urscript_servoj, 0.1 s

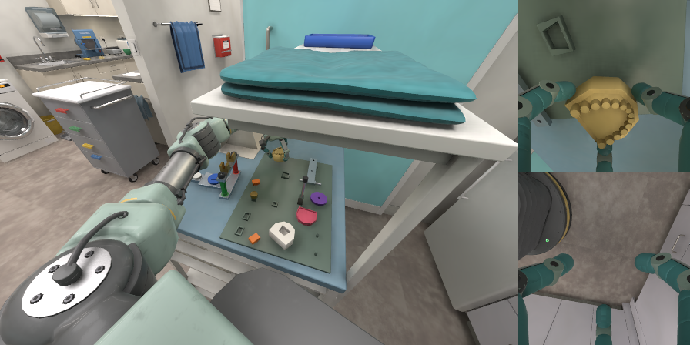R joints 86 103 -78 139 -122 116 -90, 234 -441 56, 0 0 -100, -3 -100 0, 70, tips 0 -43 147, 38 22 147, -37 21 147. L joints 83 38 -66 57 -134 111 102, 657 323 60, 16 -19 -97, -49 84 -24, 65, tips 0 40 146, 36 -20 146, -36 -20 146. Torso joints 306. Base. Head 34 40. Camera 96 47 480, 63 43 -65, 56 -83 0
servoj([1.4932, 1.7939, -1.3641, 2.4212, -2.1345, 2.0159, -1.5748]) # right
rq_move(129) # right
set_thumb([0.000, -0.043, 0.147]) # right
set_index([0.038, 0.022, 0.147]) # right
set_middle([-0.037, 0.021, 0.147]) # right
servoj([1.4525, 0.6553, -1.1567, 0.9921, -2.3328, 1.9332, 1.7840]) # left
rq_move(138) # left
set_thumb([0.000, 0.040, 0.146]) # left
set_index([0.036, -0.020, 0.146]) # left
set_middle([-0.036, -0.020, 0.146]) # left
set_torso([0.306])
set_base([0.000, 0.000, 0.0000])
set_head([0.5990, 0.6994])

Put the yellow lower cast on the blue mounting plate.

set_index([0.037, 0.022, 0.146]) # right
set_middle([-0.037, 0.022, 0.147]) # right
servoj([1.3000, 0.9123, -0.9112, 1.3213, -2.1715, 1.7990, 1.8607]) # left
rq_move(165) # left
set_thumb([0.000, 0.033, 0.144]) # left
set_index([0.024, -0.014, 0.143]) # left
set_middle([-0.023, -0.014, 0.143]) # left
set_base([0.000, 0.000, -0.0001])
